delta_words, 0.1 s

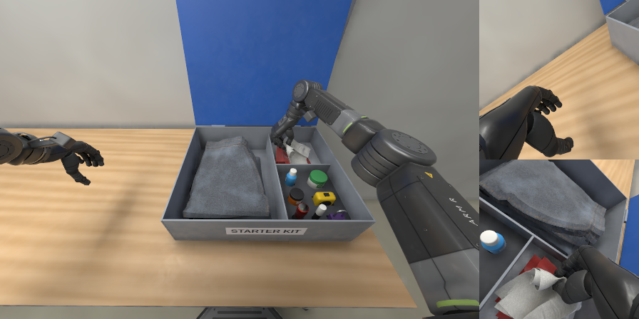R 187 418 509, 35 94 -1, -94 35 4, 0, tips 13 39 123, 22 48 125, 3 50 127, -13 48 122, -28 49 109. L -443 358 322, 0 100 0, 17 0 -99, 59, tips 15 -10 124, 21 -84 125, 4 -84 126, -12 -85 122, -28 -87 109. Base. Head 0 38. Camera 526, 0 69 72, 100 0 0

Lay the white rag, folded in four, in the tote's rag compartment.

R left 5 down 3 tipleft 3 open 1t510544471i496473484m502483490r500500500l500500500 L right 0 open 1t500500500i500500500m500500500r500500500l500500500 B500500500 E500500
